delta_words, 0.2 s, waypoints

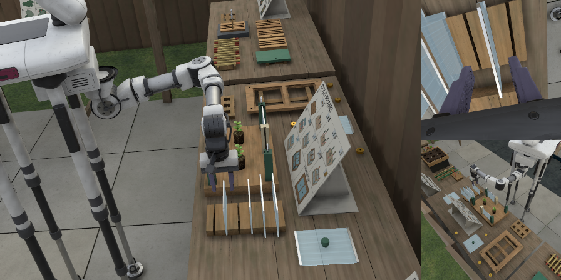R -65 902 1059, 1 100 -1, -100 1 3, 44. Base. Camera 1058, -6 56 82, 99 11 0

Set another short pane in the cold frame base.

R down 1 tipaway 0 B500500500
